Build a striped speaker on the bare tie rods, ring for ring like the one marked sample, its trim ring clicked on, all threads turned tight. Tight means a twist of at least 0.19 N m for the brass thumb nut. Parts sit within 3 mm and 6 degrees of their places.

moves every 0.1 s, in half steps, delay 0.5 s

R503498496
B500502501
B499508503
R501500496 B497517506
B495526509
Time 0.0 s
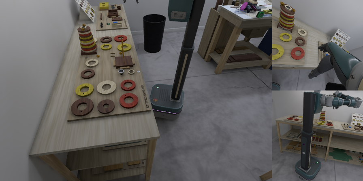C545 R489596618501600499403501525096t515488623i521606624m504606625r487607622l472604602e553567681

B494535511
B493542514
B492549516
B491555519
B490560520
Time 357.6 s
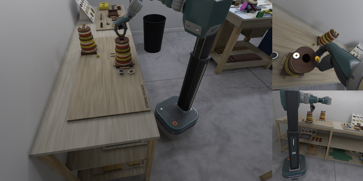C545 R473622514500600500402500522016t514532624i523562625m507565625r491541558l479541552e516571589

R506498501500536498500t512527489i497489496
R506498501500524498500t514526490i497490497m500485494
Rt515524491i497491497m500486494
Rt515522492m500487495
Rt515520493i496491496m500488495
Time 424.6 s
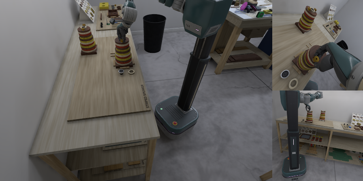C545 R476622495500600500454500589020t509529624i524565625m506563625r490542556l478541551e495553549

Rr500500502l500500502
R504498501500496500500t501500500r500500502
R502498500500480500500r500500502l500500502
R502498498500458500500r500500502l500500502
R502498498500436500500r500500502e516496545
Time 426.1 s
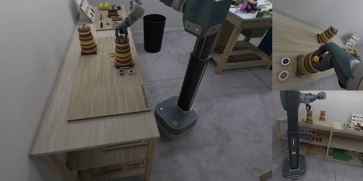C545 R475622495500600501408500539021t515528625i523565625m507563625r490540566l479539560e500555565

R502498498500522500500t502524491i498489496m500489495r500500497e493490481
R500498498500534500500t502524491r500500497l501500497
R502498498500542500500t503526490i498488496m499488494r500500497
R502498498500546500500t504521492i499491497m499489495r500500497l501501498
R502498500500548500500t506522492r500500497l500500498
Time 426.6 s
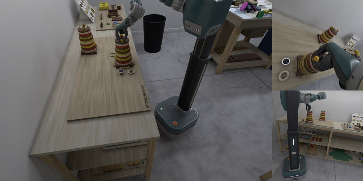C545 R476623495500600500408500540016t515531624i524563625m506561625r490540564l479539558e500555565

R504498501500548502500t509523491i498491497m500487494l500500498e489496466
R504498501500546502500t510524491r500501498l500500498
R504498501500538500500t511523492
R502498498500528500500t512522492l500501499
R500498498500516500500m499490495r499501499
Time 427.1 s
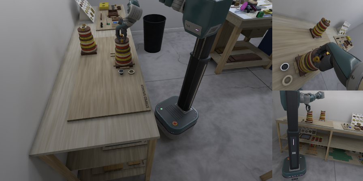C545 R475623495500600500427500568016t510531623i524561624m506562625r490540560l479540554e497553557

hold
Rt513521493m499490496r499501499l500501499
hold
Rt511516495i498492497m500493497r500501499
Rt504506499i499497499m500498499r501500500
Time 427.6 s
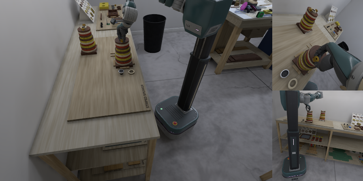C545 R476623495500600501453500588014t509532623i524562625m506560624r491541557l479540552e495553550

Rt500499500i500501500m500501500r500500501l500499501
Rt500499500m500501500
Rt501499500i500502500m500502500
Rt501498500i500503500m500502500
Rt502495500i500505500m500506500r500499501l501500501
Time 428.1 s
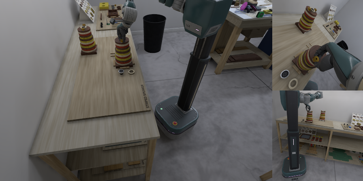C545 R476623495500600500454500589014t510532623i524562625m505560624r490542556l478541551e495553550

Rt505494500m501507500r500500503
Rt505496501r500499504l501499505
Rt504499501i500501501
Rr500498504l500499503
R504498499l500500502
R504498499500496500500t501500500r500499503l500500502
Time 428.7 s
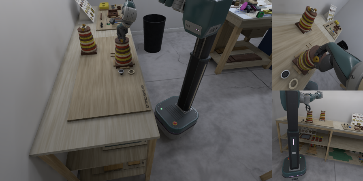C545 R475622495500600500454500589022t509528623i524566625m505564625r490541557l478540552e495553550

R504498499500478500500r500500502
R504498501500456500500l500500502
R502498500500432500500m500500501r500501501e517498549
R502498500500416500500t500503500i500496500m500498501r500501501
R504498501502422500500t500505500i500494500m500496501
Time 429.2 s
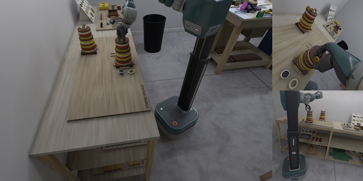C545 R475622495500600500454500589030t514524624i524569626m506570625r490539563l478539557e495553550

R504498501502440500500t500505500i500494500m500495500
R502500498500466500500t500505500i500495500m500494500
R502500498t500501499i499498499m500499499
Rt501515495i498492497m500494497r500500499l501500499
Rt503528489i497485494m499488494r500500497l501500497
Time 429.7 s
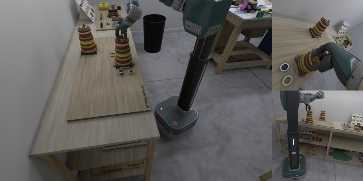C545 R475622495501600500419500559029t515524624i524568626m506569626r490540566l478539560e498553559

Rt504536484i497481493m499484493
Rt505535484i497480492r500500497
R502498498500510502500t504529489i498483494m500490496r500500497l501500498e497492492
R502498498500524502500t504524491i498485495m500493497l501501498
R502498498500536500500t504523492i498486495r500500497l501500498
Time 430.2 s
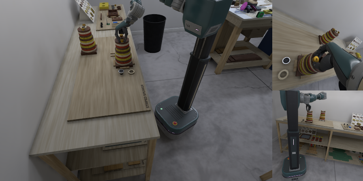C545 R475622495500600501406500534020t515529624i524563625m506563625r490540566l478539560e501555566

R502500498500546500500t505524491r500500497l500500498
R502500498500550500500t506520493i498488496m500494497l500500498
R502498498500550500500t508521493m500493497r500501497l500500498e486494459
R502498498500550500500t509522492i497488496m500490496l500501498
R502498500500550500500t509523492
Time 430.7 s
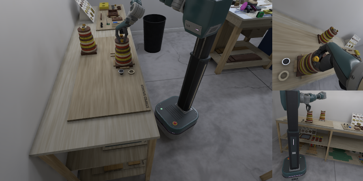C545 R475622495500600500409499541016t513531624i524562625m506561624r490540561l479540556e500554564

R504500501500542500500t510523492r499501499l500501499
R504500501500530500500r499501499l500501499
R504498501500518500500
Rt512522492r500502499
hold
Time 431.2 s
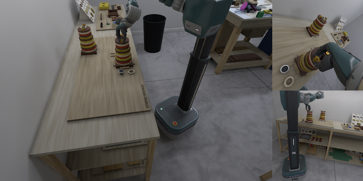C545 R475622494500600500435500576016t511531623i524560625m506563625r490540557l479540552e496553554

hold
Rt506511497i499495498m500494498
Rt499500500i500499500m500499500r500499500
Rt499499500i500501500m500501500
Rt500499500i500502500m500502500
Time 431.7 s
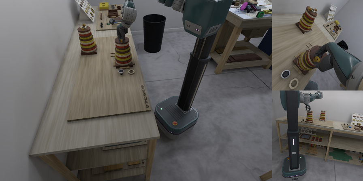C545 R475622494500600500454500589016t510531623i524560625m506563625r490542556l478542551e495554550

Rt500499500i500502500m500503500
Rt500498500i500503500m500503500
Rt502495500i499507500m500504500r500499502l500499503
Rt504496500r500499506
Rl501498506
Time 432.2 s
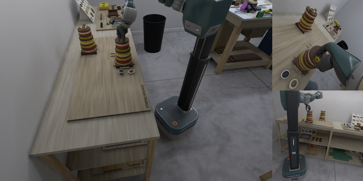C545 R475622495500600500454500589019t510529624i524561625m506564625r490542556l478542551e495554550

Rt503500500i500501500
Rr500500502l500500503
Rr500500502l500500502
R504498499500488500500r500500502l500500502
R506498499500468500500r500500502e507494519
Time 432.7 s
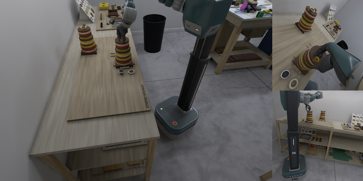C545 R475622495500600500455500589029t511525624i524568625m506568625r490541558l478541553e495554550

R506498501500444500500r500500502
R504498503500422500500
R504498503500418500500t501504500i500496500m500496500r500499502e527508567
R504498501500430502500t501508500
R502498498500454502500t501503500i500496500m500496500
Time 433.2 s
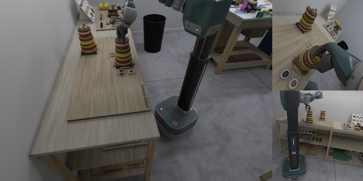C545 R475622495501600500452500588030t514524624i524569625m506569625r490541563l478539558e495554550

R502500498500480500500t500502500i500496500m500496500l500500501
Rt500497500i500496500m500496500
Rt500499500i500501500m500501500
Rt501514496i499495498m500495498r500501498l501500499
Rt503528490i498488495m499489494r500500497l501500497
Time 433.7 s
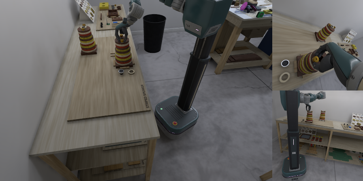C545 R475622495500600500410500544024t515528624i524566625m506566625r490540566l478539559e500554564

R504500499500506502500t504537484i497482493m499483492
R502498498500516502500r500500497l501500497
R502498498500528500500i497482494r500500497
R502498500500540500500r500500497l500500498e487490466
R502498500500548500500t507534484m499483492r500500497l500500498
